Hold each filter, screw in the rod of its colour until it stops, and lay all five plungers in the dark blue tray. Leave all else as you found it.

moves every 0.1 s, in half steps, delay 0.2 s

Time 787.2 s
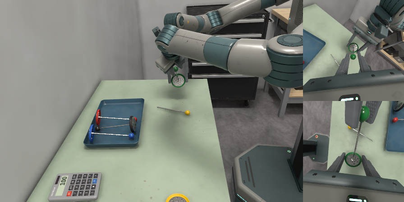C531 R520631501504598483401506512067e572584575 L517606479512570570566442547033e574556376

R501498501500502503500 L501496501481394396500
R501498501500504503500 L503496503481394396500
R504496502500504503500 L504498502483394395500
R503496503501504504500 L504498502483392395500
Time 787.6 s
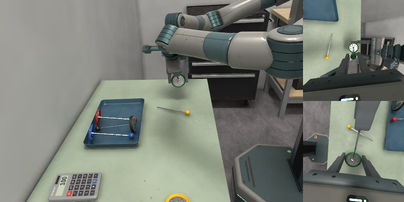C531 R520631501503598483401505513067e572584576 L517606479512571570485432572033e573551376

L503498503483392395500
R501498501500502503500e501498499 L501496501481394393500e491466508
R503498500500502503500e503504494 L501498501481394393500
R503498500500502503500 L501496501481394393500
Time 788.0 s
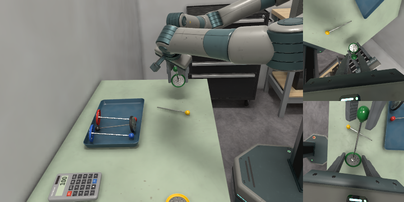C531 R520631501500599483401503515067e572585576 L517606479511570570414471543033e573547376

R504498502500502503500 L504498502483394395500
L504496502483394395500
L504498502484406408500
L501498501489438439500
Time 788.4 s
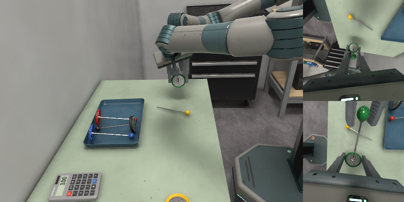C531 R521631500499599483401501516067e573586576 L517606479512570570407532483033e572541377

L503498503494470470500
hold
hold
hold
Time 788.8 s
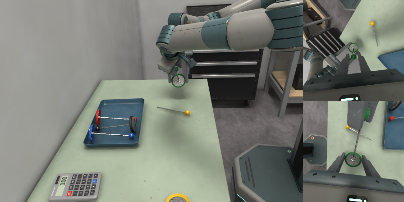C531 R521631501498599483401501517067e573586577 L517606479511571570442562447033e572537377

L503498500500500500467
hold
hold
hold
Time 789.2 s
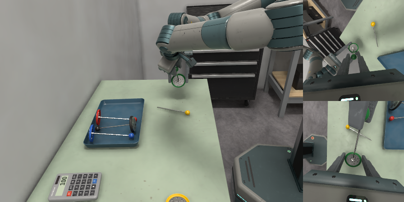C531 R521631500498599483401501516067e573586577 L517606479512571570443562446020e572537377

L503498503500504503500
L503498503503528530500
L503498503510562562500
R501498501499498499500 L504498502515590591500
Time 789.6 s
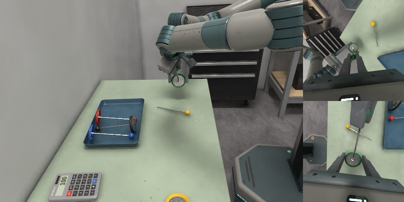C531 R521631500498599483401501517067e573586577 L517606479512570570442562447020e572537377

L503498500517602602500
R501496501500498497500 L503498500517606605500e500530500
R501496501500498497500 L504496502517606605500
L504496502517608605500
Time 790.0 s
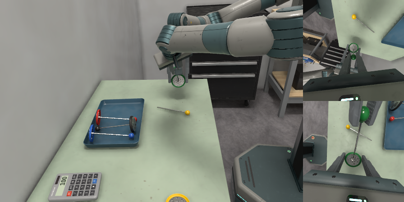C531 R520631500499599483401502515067e573586576 L517606479511571570403525491020e572542377

R503498503499498496500 L504498502517608605500
L504498502517608605500
L504498502517608605500
R503498503500498497500 L504498502517608605500
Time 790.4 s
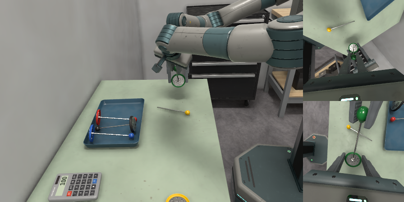C531 R521631500501599483401503514067e573585576 L517606479512571570421464549020e573546376

L504498502517608605500
R503498503499498496500 L504498502517608605500e497524506
L504498502517608605500
R501498501499498496500 L503498500517608605500
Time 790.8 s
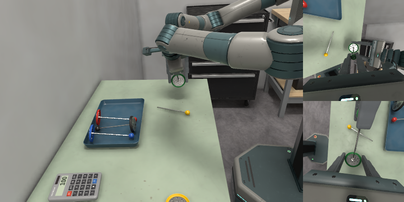C531 R521631501502599483401505512067e573584575 L517606479512571570496430571020e573552376

L504498502517608605500
L504498499517608605500
R503498503500500497500 L506498500517608605500
L504498502517608605500
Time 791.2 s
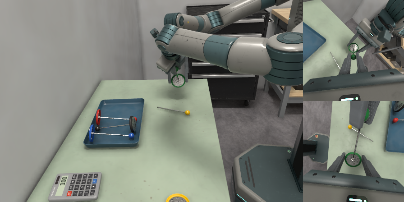C531 R520631500504598483401506511067e572584575 L517606479511571570574447541020e574556376

R503498503499498496500 L504498502517608605500
L504496502517608605500e498520507
R503498503499498496500 L504496502517608605500
L504496502517608605500
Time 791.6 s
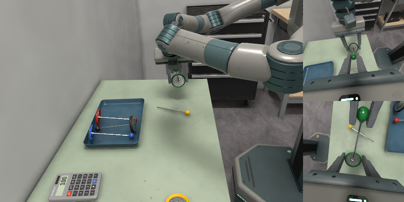C531 R521631500506598483401508509067e572584574 L517606479511571570598503481020e574561377

R503498503500498497500 L504496502517608605500
L504498502517608605500
L504498502517608605500
R503498503 L503498500516608604500
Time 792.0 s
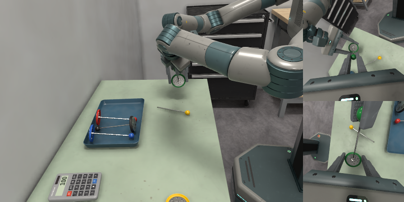C531 R521631500508598482401509508067e572583574 L517606479511571570550557435020e575564377

R503496503499500499500 L503498500516604601500e497522511
L501496501512580577500
L501498501507546545500
R503498503
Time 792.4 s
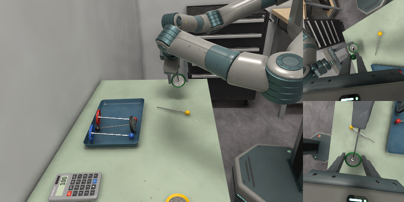C531 R521631500508598482401510507067e572583574 L517606479511570570468569436020e575569378

hold
L504496502
L504496502499500501500
hold
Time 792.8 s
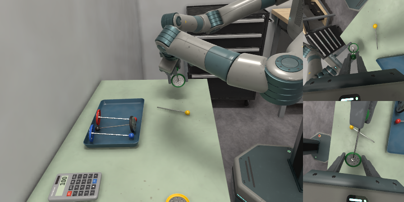C531 R521631500508598482401510507067e572583574 L517606479512570570451565443020e575570379

L503496500500500500513
L503498500500500500500
hold
hold
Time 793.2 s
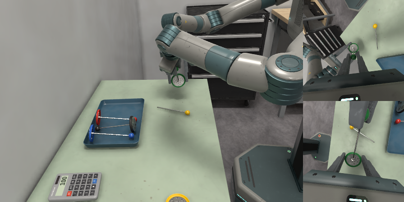C531 R521631501508598482401510507067e572583574 L517606479512570570451565442033e575570379

L503498503497490491500
L503498503493460460500
L503496503488426426500
L501496501484404405500
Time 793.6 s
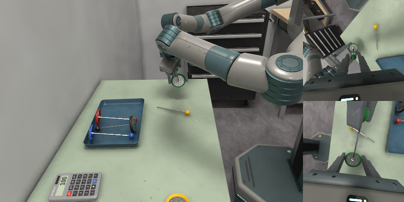C531 R521631501509598482401510508067e572583574 L517606479511571570454566441033e575570378

R503498500501502501500 L503496500483396398500e494474497
R503498500500502503500 L504498502483394395500
R501498501501504504500 L504498502483392395500
L504498502481392393500
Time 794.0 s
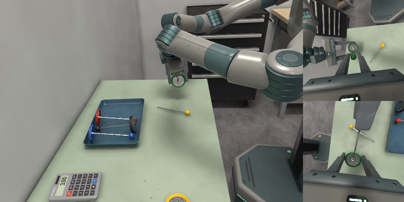C531 R521631500508598482401510508067e572583574 L517606479512571570527565429033e575567378

R503498503500504503500 L501496501481392393500
R503498503500504503500 L501496501483394395500
L501498501483394395500e494476500
R501496501501502504500 L504498502483394395500
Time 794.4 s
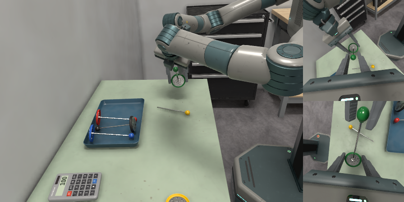C531 R521631500506598482401508510067e572583574 L517606479512571570591520465033e575563377

R503496500501502504500 L504498502483392395500
R503496500501504504500 L504498502483392395500
R503498503500504503500 L501496501481394396500
R503498503498504504500 L501496501483394395500
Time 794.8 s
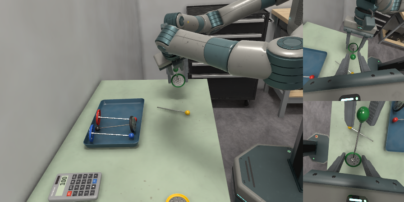C531 R520631500504598483401506512067e572584575 L517606479512570570588460525033e574558376

L501496501483394395500e490468504
R503498500500504503500 L503498503481392393500
R503498500500504503500 L504498502480394395500
R503496500501504504500 L504498502480394395500
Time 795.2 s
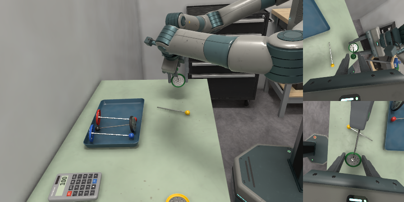C531 R520631501501598483401504514067e573585576 L517606479512570570521429567033e574554376

L503498500481394396500
R503498503501502504500 L503496503483392395500
R501498501500502503500 L501496501483392395500
R501498501500504503500 L504498502483394395500
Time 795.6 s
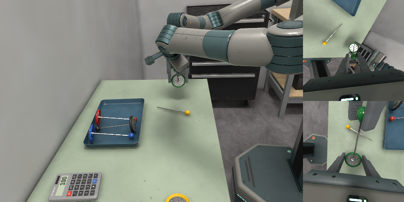C531 R520631500499599483401502516067e573585576 L517606479512571570438450561033e573549376

R501496501500504503500 L501498501483394395500
L503498503481394393500
R504498502500502503500 L501498501481394393500e491464511
R504498502 L504498502481394393500
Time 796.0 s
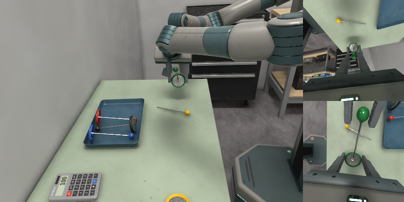C531 R520631500497599484402500518067e573586577 L517606479511570570401507509033e573545376

L503498500483404406500
L504498502489434436500
hold
hold
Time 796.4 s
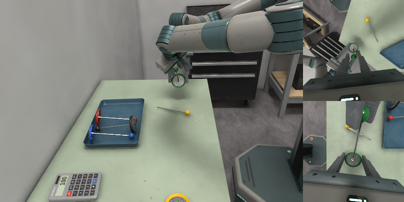C531 R521631500496599484402499518067e573585577 L517606479511571570433557453033e572538377

hold
hold
L503496503500500500467
hold
hold
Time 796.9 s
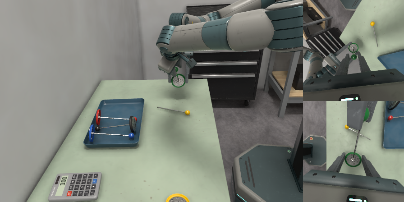C531 R520631500496599484402500518067e573586577 L517606479511570570442562447033e572537377

hold
L501498501501510510500
L501498501506542541500
R501498501500498500500 L503498500512574574500
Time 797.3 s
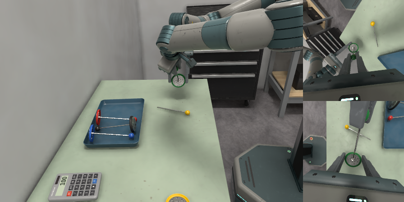C531 R520631500496599484402500518067e573585577 L517606479511570570442562447020e572537377

L504498502515596597500
R503498503500496497500 L504498502517604605500
R504496502 L504498502517606605500
R504496502499498496500 L503498500517608605500
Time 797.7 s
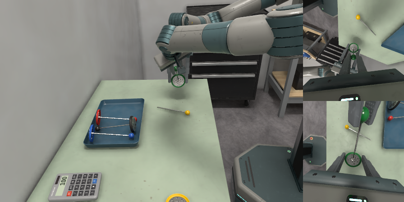C531 R520631500497599484402500518067e573585577 L517606479511571570407532482020e572541377

L501498501517606605500e499530501
R501498501499498496500 L503498503517606605500
R503498503 L504498502517606605500
R501496501499498496500 L504494502519608607500
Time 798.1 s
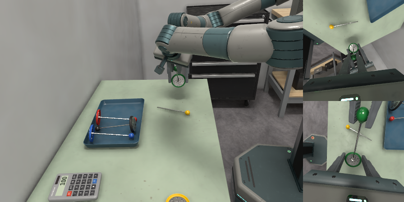C531 R521631500499599483401501516067e573585577 L517606479512571570414472543020e573546376

L504496502519608607500
R503498503499498496500 L504498502517608605500
R503498503 L504498502517606605500e501528504
R503498503499498496500 L504498502519606604500
